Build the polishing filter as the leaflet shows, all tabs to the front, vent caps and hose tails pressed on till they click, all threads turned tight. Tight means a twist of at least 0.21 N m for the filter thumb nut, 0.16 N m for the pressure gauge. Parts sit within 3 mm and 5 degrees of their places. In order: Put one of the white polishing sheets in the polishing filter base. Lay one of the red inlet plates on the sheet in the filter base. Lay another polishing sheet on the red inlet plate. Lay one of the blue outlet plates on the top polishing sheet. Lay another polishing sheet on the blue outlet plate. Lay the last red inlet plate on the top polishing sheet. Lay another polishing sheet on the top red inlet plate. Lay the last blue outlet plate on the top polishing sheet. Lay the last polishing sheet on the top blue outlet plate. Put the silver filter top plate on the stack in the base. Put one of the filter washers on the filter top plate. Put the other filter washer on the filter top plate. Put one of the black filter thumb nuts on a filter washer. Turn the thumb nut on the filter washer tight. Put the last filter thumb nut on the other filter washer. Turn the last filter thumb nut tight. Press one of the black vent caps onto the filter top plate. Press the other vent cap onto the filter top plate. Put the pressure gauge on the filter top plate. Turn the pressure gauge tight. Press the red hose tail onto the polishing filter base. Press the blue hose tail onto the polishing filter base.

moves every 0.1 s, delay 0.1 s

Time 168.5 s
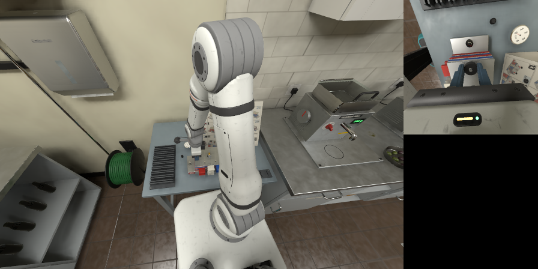C551 R492666346500600500513500599028e509524310

R500500500500561500500
R500500500500547500500
R500500500500524499500
hold
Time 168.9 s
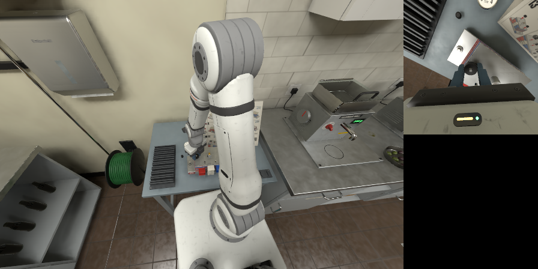C551 R492666346500600499574501567028e509524310

hold
hold
R500500500501500500510
R500500500501500500507
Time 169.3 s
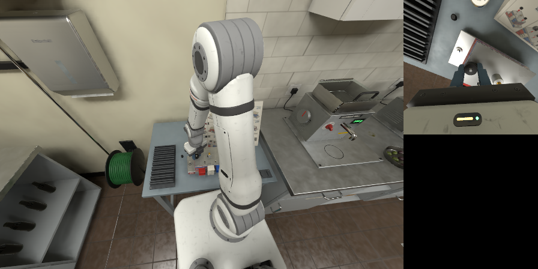C551 R492666346500600499578500562028e509524310

hold
hold
hold
hold
R500499500500486500500
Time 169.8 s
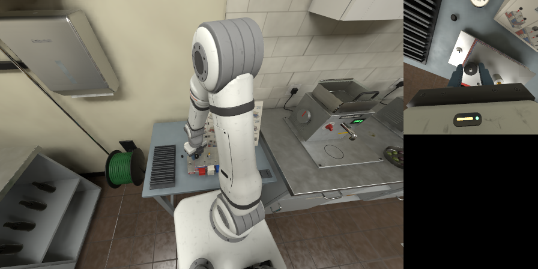C551 R492666346500600500578500562035e509524310

R500499500499463500500
R500500500499447500500
R501500500500441500500
R500500500500440501500
